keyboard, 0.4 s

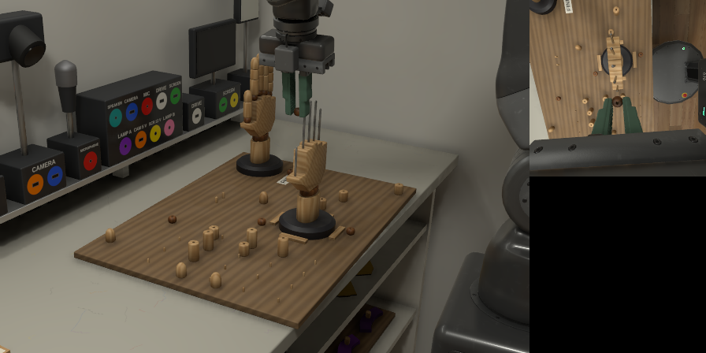R 62 328 1113, 6 99 13, 88 0 -47, 14. Base. Camera 585, 1 38 93, 100 -3 0

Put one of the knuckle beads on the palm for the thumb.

> f23 w1 x14
